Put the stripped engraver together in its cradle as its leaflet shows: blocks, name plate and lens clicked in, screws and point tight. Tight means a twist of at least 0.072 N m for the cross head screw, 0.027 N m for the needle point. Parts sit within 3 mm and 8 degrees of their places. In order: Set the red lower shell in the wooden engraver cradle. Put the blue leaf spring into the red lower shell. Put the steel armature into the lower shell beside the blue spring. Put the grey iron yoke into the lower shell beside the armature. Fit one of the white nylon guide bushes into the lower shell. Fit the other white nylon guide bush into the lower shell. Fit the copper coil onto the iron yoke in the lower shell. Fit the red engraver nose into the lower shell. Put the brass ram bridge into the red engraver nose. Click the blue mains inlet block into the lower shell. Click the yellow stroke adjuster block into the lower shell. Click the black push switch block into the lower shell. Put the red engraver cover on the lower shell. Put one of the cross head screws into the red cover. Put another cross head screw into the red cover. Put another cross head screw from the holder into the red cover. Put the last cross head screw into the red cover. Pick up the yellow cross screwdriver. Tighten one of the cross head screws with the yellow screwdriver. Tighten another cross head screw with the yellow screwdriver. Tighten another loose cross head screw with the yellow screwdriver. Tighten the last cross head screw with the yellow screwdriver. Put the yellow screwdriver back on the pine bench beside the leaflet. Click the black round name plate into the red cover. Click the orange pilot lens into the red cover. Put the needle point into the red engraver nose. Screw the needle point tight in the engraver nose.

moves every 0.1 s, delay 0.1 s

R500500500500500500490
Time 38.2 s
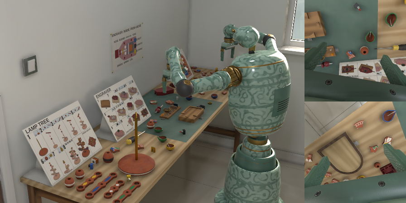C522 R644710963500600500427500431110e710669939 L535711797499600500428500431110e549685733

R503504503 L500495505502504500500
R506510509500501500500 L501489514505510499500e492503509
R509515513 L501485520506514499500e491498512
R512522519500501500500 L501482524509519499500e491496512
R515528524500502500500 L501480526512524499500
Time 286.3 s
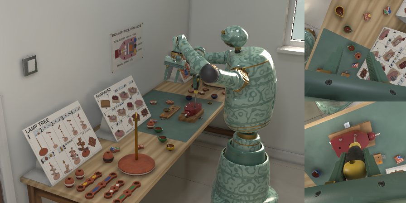C522 R575721840499600501447500415031e573693906 L531685763476596487404479520048e577658712

R500505500500529499500
R500504500500546499500
R501503500500554500500
R501503500500556500500
R501503501500556500500
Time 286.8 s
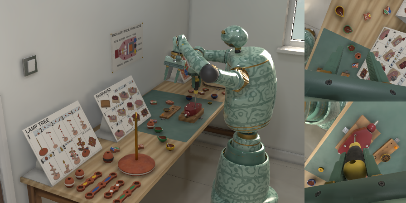C522 R575721840498600500404499472031e574682910 L531685763476596487404479520048e577658712

R501503501500557500500
R501503500500556500500
R500503500500556500500
R500504500500556500500
R501503500500556500500
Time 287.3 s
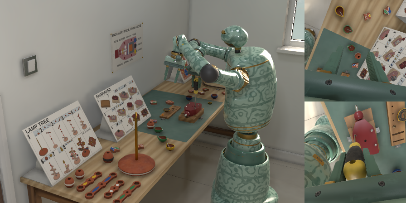C522 R574721840498600500428499569031e576667912 L531685763476596487404479520048e577658712

R501503501500556500500
R501503501500556500500
R500503500500556500500
R500503500500556501500
R501503500500556501500
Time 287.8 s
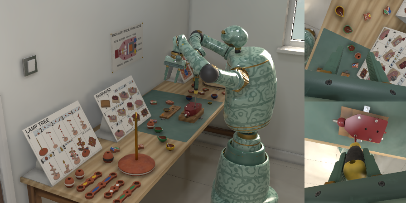C522 R575721840498600501523500597031e581653910 L531685763476596487404479520048e577658712

R500503501500557501500
R500503501500557501500
R500504501500556501500
R500504501500556501500
R500503501500556501500
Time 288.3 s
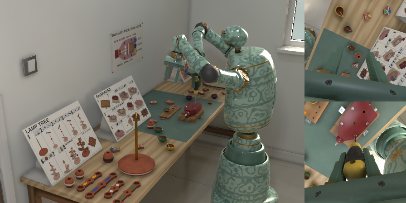C522 R575721840498600501596501529031e588639905 L531685763476596487404479520048e577658712

R499503501500556501500
R499504501501556501500
R499503501501556501500
R500503501501557502500
R500503501501557502500
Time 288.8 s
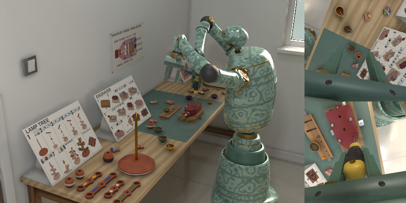C522 R575721840500600500573500432031e597628896 L531685763476596487404479520048e577658712

R499503502501556502500
R499503502501556501500
R499503502501556501500
R500503502502556502500
R500503501502553502500
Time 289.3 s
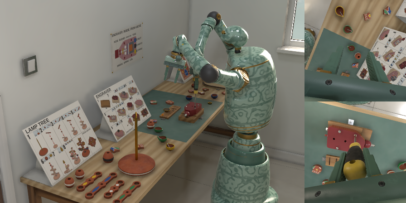C522 R575721840500600499477499403031e606620885 L531685763476596487404479520048e577658712

R499503502502533501500
R499503502501512501500
hold
hold
R500498501502496501500e495503505
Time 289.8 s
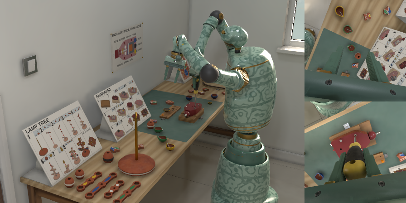C522 R575721840500600499442499419031e607619884 L531685763476596487404479520048e577658712

R500493501502489500500e489507517
R500492501502472499500e475519533
R501496499501454499500e460537544
R500499499500446499500e459545542
R499500500500445499500
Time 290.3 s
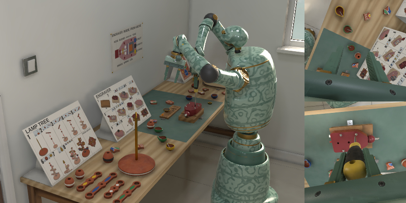C522 R575719840499600502489502401031e592633901 L531685763476596487404479520048e577658712

R500500500500445499500
R501500499500445499500
R501500499500445499500
R500500500500445500500
R501499500500445500500
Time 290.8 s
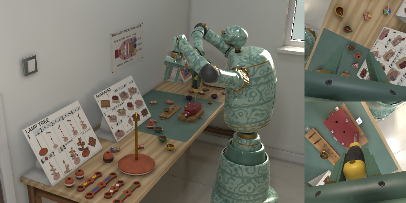C522 R574719840499600502574502433031e585645908 L531685763476596487404479520048e577658712

R501499500501445499500
R501500500501445499500
R501500499501445500500
R501500499500445500500
R501500499500445499500
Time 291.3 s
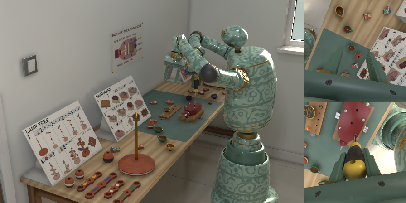C522 R574719840498600502595501530031e579659911 L531685763476596487404479520048e577658712

R501500500501445499500
R501500500501444500500
R501499500500445500500
R501499500500445500500
R501500500500445499500e495528495
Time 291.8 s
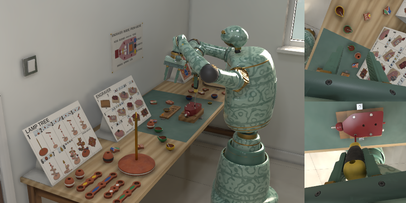C522 R574719840498600501511499599031e574676910 L531685763476596487404479520048e577658712

R501500500501445499500
R500500500500444500500e498518495
R500499499500445500500e499509498
R501499500500445500500e500503499
R501500500501445500500e500501500
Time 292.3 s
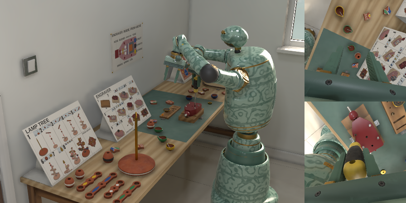C522 R574719840499600500426499568031e573684908 L531685763476596487404479520048e577658712

R501500500501445499500e500499500
R501500500500444499500e500499500
R501499500500444499500
R501499500500445500500
R501499500500445500500
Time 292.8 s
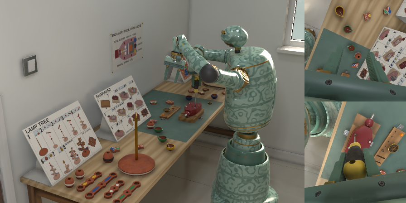C522 R575719840499600501405500470031e573685908 L531685763476596487404479520048e577658712

R501500500501448499500
R500500500501468500500
R500499500500489500500
R501499500
hold
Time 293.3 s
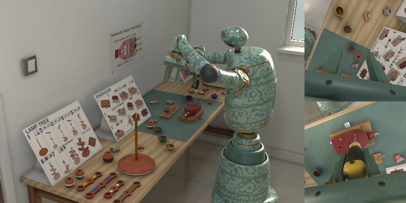C522 R574719840499600501447500415031e573692905 L531685763476596487404479520048e577658712

hold
R501501501
R501502501
R501505501
R500507501
R500506500500505500500
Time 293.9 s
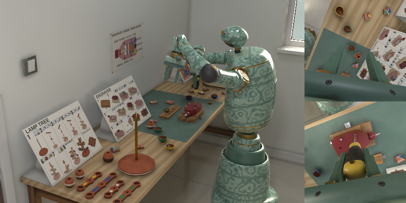C522 R575721840499600501447501415031e573694906 L531685763476596487404479520048e577658712

R501504500500512500500
R501503500500530500500
R501503500500547500500
R501503500500554500500
R501503500500556500500
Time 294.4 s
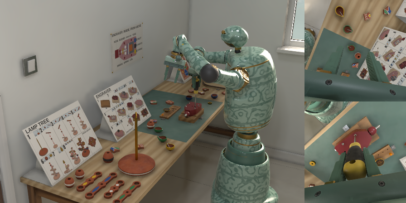C522 R575721840499600501417499444031e573690908 L531685763476596487404479520048e577658712

R500503500500556500500
R500503500500556499500
R501503501500556500500
R501504501500556500500
R501504500500556500500
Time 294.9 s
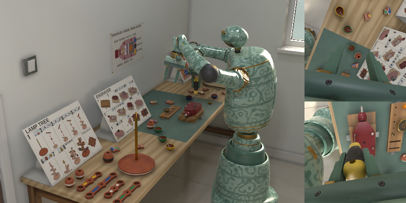C522 R575721840498600500415499553031e575673912 L531685763476596487404479520048e577658712

R501503500500556499500
R501503500500556499500
R501503500500557500500
R501503500500557500500
R501504500500556500500
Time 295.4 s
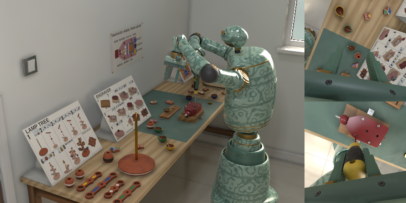C522 R574721840498600500493500600031e578660911 L531685763476596487404479520048e577658712

R501503500500556500500
R501503500500556500500
R501504500500556500500
R501504500499556500500
R501503500499556500500
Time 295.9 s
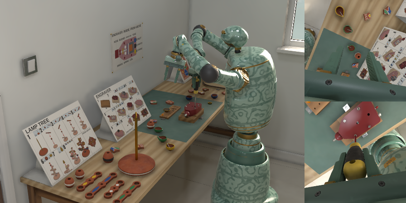C522 R575721840498600501583501556031e584646907 L531685763476596487404479520048e577658712

R501503500500556500500
R501503500500557500500
R501503500500557501500
R501503500500556501500
R500503500500556500500
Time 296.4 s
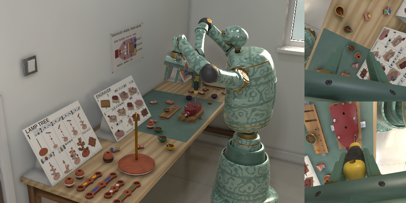C522 R575721840498600501585502448031e594631898 L531685763476596487404479520048e577658712

R500503500500556500500
R501503500500556501500
R501504500500556501500
R501503500500557501500
R501503500500557501500
